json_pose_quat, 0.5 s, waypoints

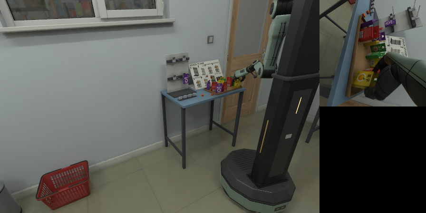R 583 -141 83, 56 -26 -79, 42 91 1, 33, tips 20 20 148, 20 92 150, 8 52 86, -13 48 76. Base. Camera -875 985 622, 89 -16 -43, -21 -98 -8
{"arm": {"position": [0.583, -0.141, 0.083], "rotation": [0.320, 0.206, 0.922, -0.069], "gripper": 0.033, "thumb": [0.020, 0.020, 0.148], "index": [0.020, 0.092, 0.150], "middle": [0.008, 0.052, 0.086], "ring": [-0.013, 0.048, 0.076]}, "base": [0.000, 0.000, 0.000]}

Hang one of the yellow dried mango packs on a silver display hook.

{"arm": {"position": [0.582, -0.112, 0.148], "rotation": [0.318, 0.186, 0.927, -0.065], "gripper": 0.019, "thumb": [0.020, 0.030, 0.147], "index": [0.021, 0.081, 0.149], "middle": [0.008, 0.053, 0.078], "ring": [-0.013, 0.050, 0.071]}}
